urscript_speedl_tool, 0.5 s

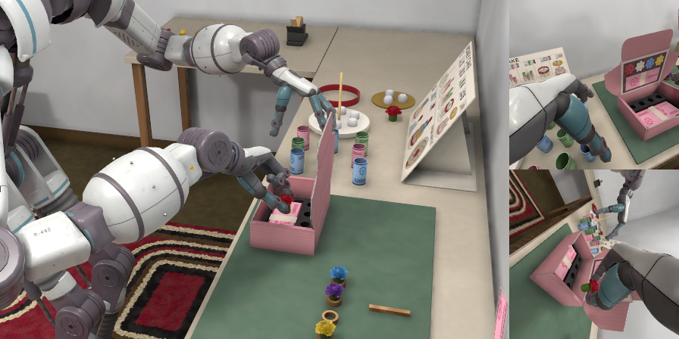R 49 755 1186, 63 77 -10, 28 -10 95, 16, tips 21 33 154, 23 84 155, 8 54 89. L 106 751 1506, 1 91 -42, -94 15 31, 119, tips 21 14 152, 30 -130 154, 6 -130 154. Base. Camera 900, -1 50 87, 100 2 0

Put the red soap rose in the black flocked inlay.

speedl(in_tool([0.008, 0.146, 0.012, -0.44, 0.04, -0.57]), a=5) # right
rq_move(226) # right
set_thumb([0.000, 0.000, 0.000]) # right
set_index([0.000, 0.000, 0.000]) # right
set_middle([0.000, 0.000, 0.000]) # right
speedl(in_tool([0.000, 0.000, 0.000, 0.00, 0.00, 0.00]), a=5) # left
rq_move(0) # left
set_thumb([0.000, 0.000, 0.000]) # left
set_index([0.000, 0.000, 0.000]) # left
set_middle([0.000, 0.000, 0.000]) # left
set_base([0.000, 0.000, 0.000])
